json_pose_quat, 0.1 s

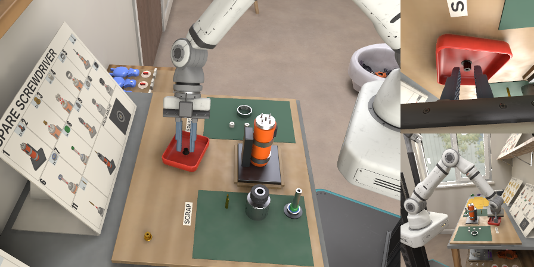R 519 320 40, -22 54 -82, -93 -37 0, 21. Camera 201 911 734, 31 -65 -70, -90 -43 1
{"arm": {"position": [0.519, 0.320, 0.040], "rotation": [0.168, -0.789, 0.535, 0.252], "gripper": 0.021}}

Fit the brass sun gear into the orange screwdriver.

{"arm": {"position": [0.518, 0.320, 0.051]}}
